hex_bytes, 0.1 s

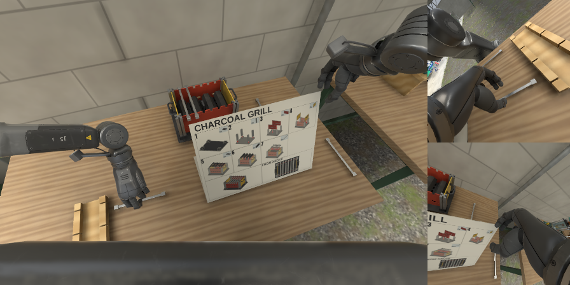R 300 354 379, 0 100 0, 9 0 100, 40, tips 15 19 124, 24 75 126, 6 74 125, -10 40 66, -22 39 60. L -253 611 179, 0 100 0, -31 0 95, 30, tips 15 -24 124, 24 -69 125, 6 -69 125, -10 -40 66, -21 -39 60. Base. Head 0 58. Camera 1457, 0 85 53, 100 0 0

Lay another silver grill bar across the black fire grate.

8008008008008008009458008008008008008008008008008008008008008008008067F7830800800800B10800800800800800800800800800800800800800800800800800800800800
